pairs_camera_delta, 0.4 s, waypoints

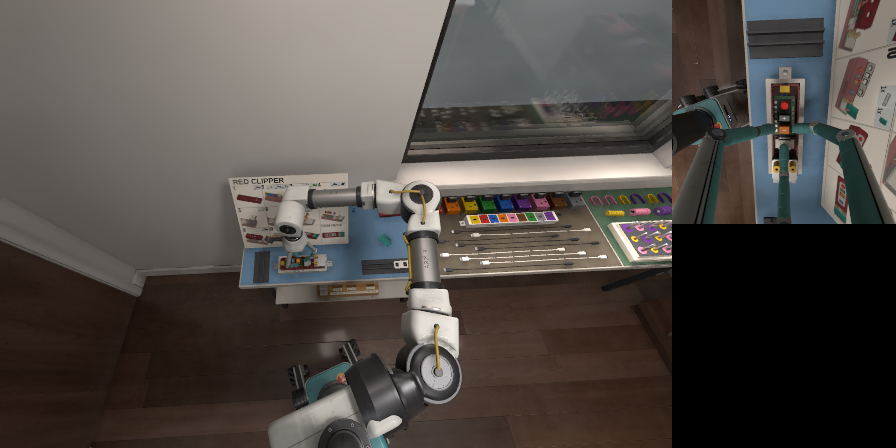R -136 134 1019, -2 51 86, 46 -76 46, 29, tips 0 -21 199, 18 10 200, -18 11 200. Base. Head -22 60. Camera 1013, 0 -49 -87

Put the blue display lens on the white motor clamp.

position x=+1 y=-8 z=-14 grip=+1 thumb thumb_x=+0 thumb_y=+0 thumb_z=+0 index index_x=+0 index_y=+0 index_z=+0 middle middle_x=+0 middle_y=+0 middle_z=+0 | base forward=+0 left=+0 turn_left=+0.0
